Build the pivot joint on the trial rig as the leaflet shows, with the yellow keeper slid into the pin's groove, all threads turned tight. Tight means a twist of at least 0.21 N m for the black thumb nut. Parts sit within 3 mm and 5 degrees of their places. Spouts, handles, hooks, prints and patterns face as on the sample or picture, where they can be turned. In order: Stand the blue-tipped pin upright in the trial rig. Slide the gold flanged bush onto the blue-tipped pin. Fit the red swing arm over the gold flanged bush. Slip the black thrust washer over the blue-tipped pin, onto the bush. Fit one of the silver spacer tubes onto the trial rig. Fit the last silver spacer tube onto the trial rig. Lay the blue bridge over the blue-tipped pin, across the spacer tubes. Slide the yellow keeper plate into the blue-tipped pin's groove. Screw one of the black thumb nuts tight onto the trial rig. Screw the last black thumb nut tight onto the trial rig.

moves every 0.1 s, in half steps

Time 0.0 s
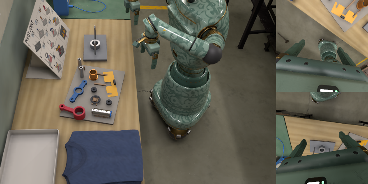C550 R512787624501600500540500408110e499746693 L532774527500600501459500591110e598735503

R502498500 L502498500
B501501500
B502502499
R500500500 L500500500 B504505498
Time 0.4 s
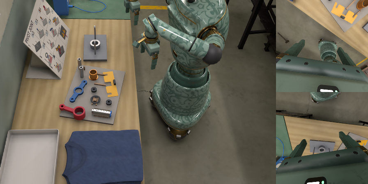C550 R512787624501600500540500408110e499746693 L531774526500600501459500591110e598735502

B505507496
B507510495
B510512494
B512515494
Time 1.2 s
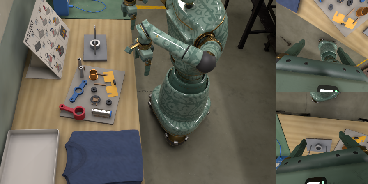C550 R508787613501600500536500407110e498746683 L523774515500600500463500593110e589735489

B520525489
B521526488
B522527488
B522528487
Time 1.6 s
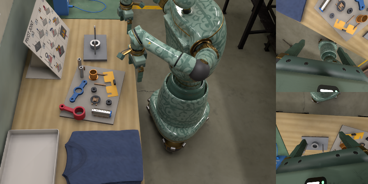C550 R503787603501600500533500406110e496746674 L515774505500600501466500594110e581735477

B523530487
B524531486
B525531486
B525531485
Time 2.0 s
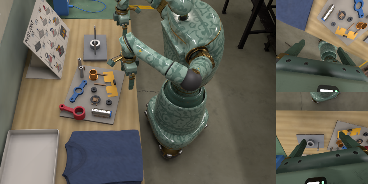C550 R498787592501600500529500404110e493746663 L506774493500600501470500595110e570735463

B525532485
B525532485
B525532486
B524532486
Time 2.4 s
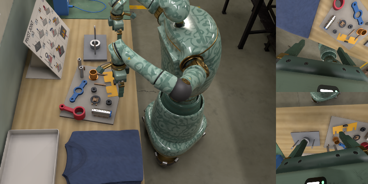C550 R492787581501600500525500403110e490746652 L495774482500600501474500597110e558735449

B524531486
B524530486
B523529487
B522528487
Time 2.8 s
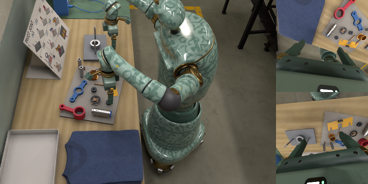C550 R486787571501600500521500402110e487746642 L485774472500600501478500598110e547735436

B521526488
B519525489
B518524489
B517522490
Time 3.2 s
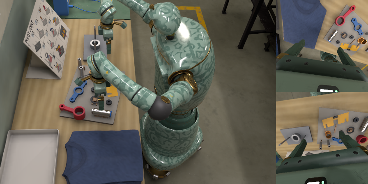C550 R480787563501600500518500402110e484746634 L477774464500600501482499598110e537735426

B516520491
B514517492
B512515493
B510513494
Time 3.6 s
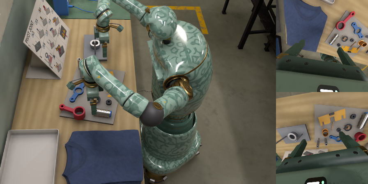C550 R476787557501600500515500401110e481746628 L470774458500600501484500599110e529735418

B508511495
B506509496
B505506497
B503504498
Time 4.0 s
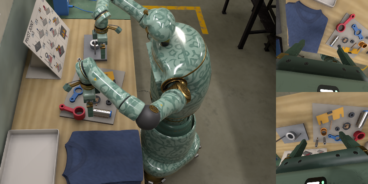C550 R475787555501600500514500401110e480746625 L468774456500600501485499599110e526735415

hold
hold
hold
hold
hold
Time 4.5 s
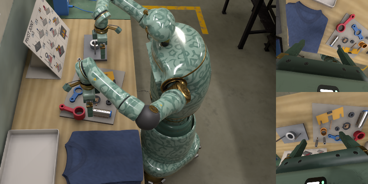C550 R475787554501600500514500401110e480746624 L468774456500600501485500599110e525735414

hold
R497506484500522498460 L516508475
R494514468500544494460 L532518448
R493520452499560490460 L545526423
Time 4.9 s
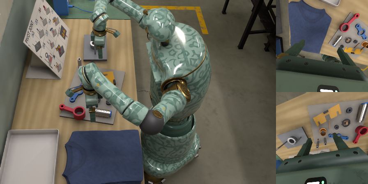C550 R474789550504600499494500400061e478747621 L472777449500600501485499599110e529738411

R492522446497568490500 L550528414
R494522446495574490500 L552530414
R496522444495574490500 L552532414
R500522442493574490500 L550530414
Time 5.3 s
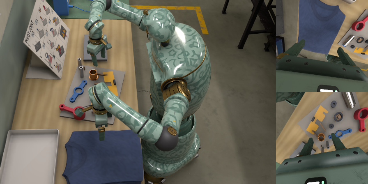C550 R472794539510599494445500417061e473753613 L482783431500600501485499599110e543748400

R502522442491574493500 L548528418
R502522444489574493500 L541524433
R504522444490572495500 L531516452
R504522442490574495500e488548467 L516508473
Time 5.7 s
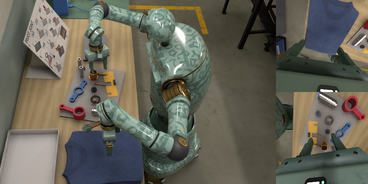C550 R472798526508598482410500456061e470762606 L490787418500600501485499599110e554756396

R506520441488574497500e489548465
R508520443488574499500e491544465
R510520445488574499500
R510522445488574501500
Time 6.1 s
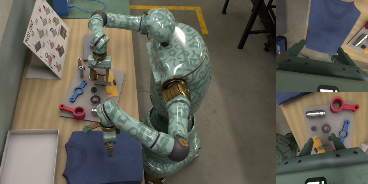C550 R474803514498596473400500509061e468771598 L490788417500600500485500599110e555757395

R512522447488574503500
R512522449488574505500
R514520449488574505500
R515522451488572507500
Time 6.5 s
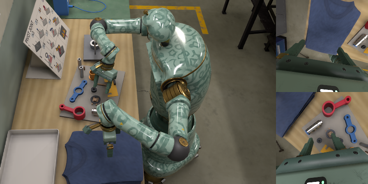C550 R476808503480594472418500558061e468775587 L490788417500600500485500599110e555757395

R517522453491572509500e507476431
R517522457491574509500e513452425
R519522459493574509500e520440418
R521526460493574511500e532442410
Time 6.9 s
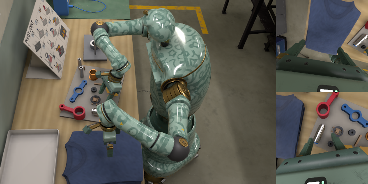C550 R480813494461591483459500591061e470767571 L490788417500600500485500599110e554757395

R519528463495572512500e541446405
R518528471497568510500e546466409
R514530477497562508500e543484423
R507528487498546506500e532494446
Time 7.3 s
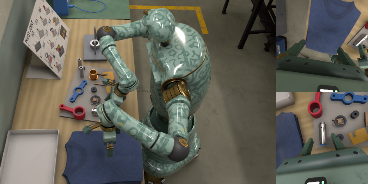C550 R483819488451587503505500600061e479760552 L490788417500600500485500599110e554757395

R502526496498526504500e518500471
R498514500498510502500e507504487
R500504502
R502500502500500500500
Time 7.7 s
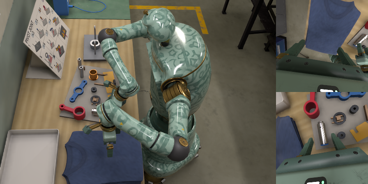C550 R482822488450586506513500599061e481760548 L490788417500600500485500599110e555757395

hold
hold
R494518500500502500500
R488538503
R484550503500502498500
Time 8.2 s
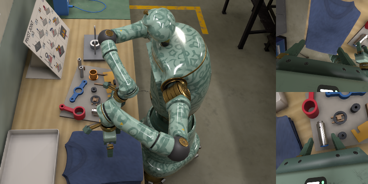C550 R481826488450587507514500599061e481762548 L490788417500600500485500599110e555757395

R482548503500502498500
R486542503
R490530503500502500500
R494516502
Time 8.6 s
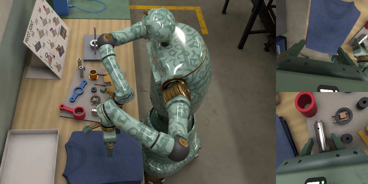C550 R478835489452587508516499599061e480769549 L490788417500600500485500599110e555757395

hold
hold
R502498500500500500460
R502500500500500500460
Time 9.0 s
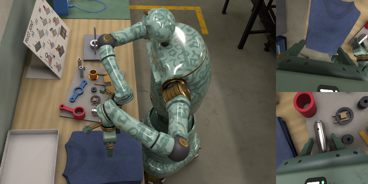C550 R478836489451587508516500599052e480769549 L490788417500600500485500599110e555757395

R502500500500500500460
R500500502500500500490
R500496502500500500490
R502480502500500500490
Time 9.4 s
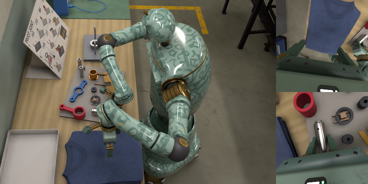C550 R478836489452587509516499599035e480769549 L490788417500600500485500599110e555757395

R500462502
R499454512502496496500
R500452528503494488500
R496446554505492480500
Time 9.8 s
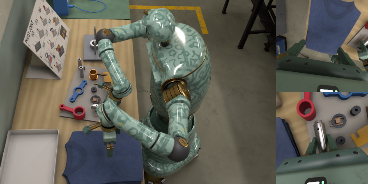C550 R478827493457590508513497599035e478764553 L490788417500600500485500599110e555757395

R489442577508488471500
R487442593510486467500
R487442601512486465500
R487444603512486465500
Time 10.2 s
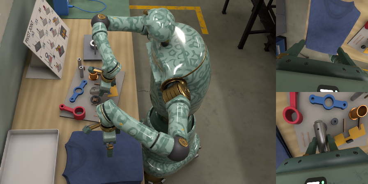C550 R475816512479597511501489599035e471758573 L490788417500600500485500599110e555757395

R487446605510486465500
R486448607510486465500
R486448609512486465500e503482598
R486450611512486465500e510480591
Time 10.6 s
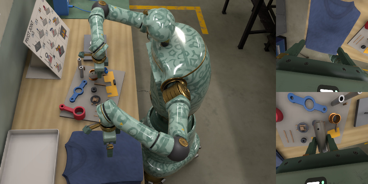C550 R472806534502599516487484598035e470753594 L490788417500600500485500599110e555757395

R486452611512484465500e518472587
R486454611512484465500e526462578
R486456613511486463500e527460568
R484458613511486463500e534456560
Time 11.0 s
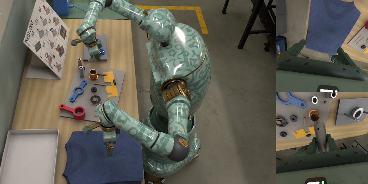C550 R469797557525594524472483595035e475747611 L490788417500600500485500599110e555757395

R484462615512486465500
R484466617512486465500
R484470617512486465500
R482476620512484465500
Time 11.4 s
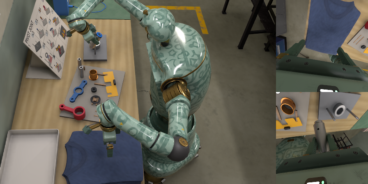C550 R465792581545583534458486590035e482738620 L490788417500600500485500599110e555757395

R480484618512484465500
R482496616512486465500
R482510612512486465500
R485528597510486467500e486518495
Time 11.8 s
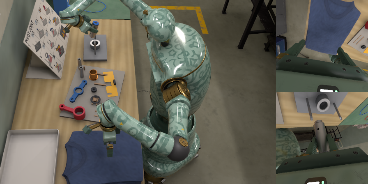C550 R462793605560567544446492584035e486731618 L490788417500600500485500599110e555757395

R488546579510486471500e470548504
R492564555510488471500e464562499
R496570534508490473500e463562489
R499560516507492481500e471552490
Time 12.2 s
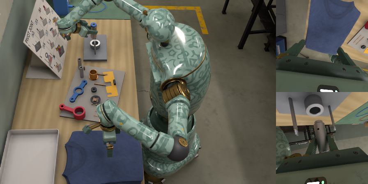C550 R460807615567552553439499579035e479743618 L490788417500600500485500599110e554757395

R500540506503496492500
R502518500502498498500
R502506500
hold
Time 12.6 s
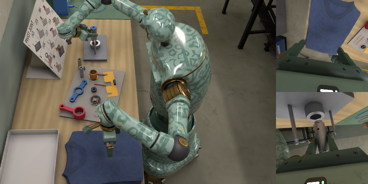C550 R460811615568550554437500578035e477748618 L490788417500600500485500599110e555757395

hold
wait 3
R502494500
hold
R504494498
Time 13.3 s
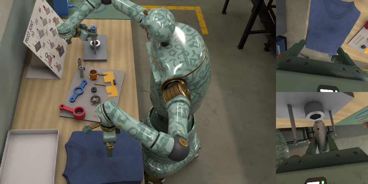C550 R460811616568550554438500578035e477748618 L490788417500600500485500599110e555757395

hold
hold
hold
R502500500
R504504498
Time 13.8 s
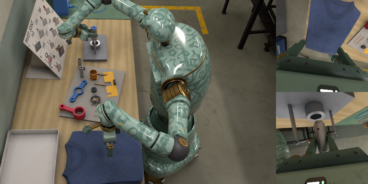C550 R461812615568550554438500578035e477748618 L490788417500600500485500599110e555757395

R508506497500500498500
R508506497
R506506500
R506506498e498500496
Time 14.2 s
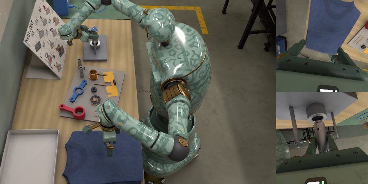C550 R462814615568550554438500578035e477749619 L490788417500600500485500599110e555757395

R504506498e502500500
R502506498e498504498
R502506500e500506502
R502508500e500504500
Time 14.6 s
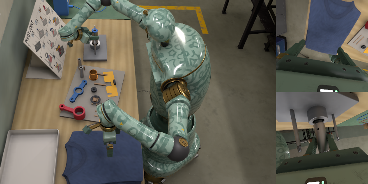C550 R462816615568550554438500578035e476751619 L490788417500600500485500599110e554757395

R502506500 L502498500
R502508500
R500506498
R502506498
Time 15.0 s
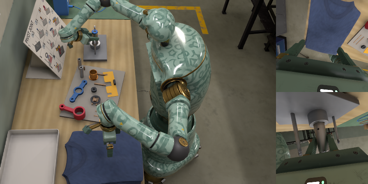C550 R462818615568550554438500578035e476752619 L490788417500600500485500599110e555757395

R502506500
R504510498
R504508498
R504506498
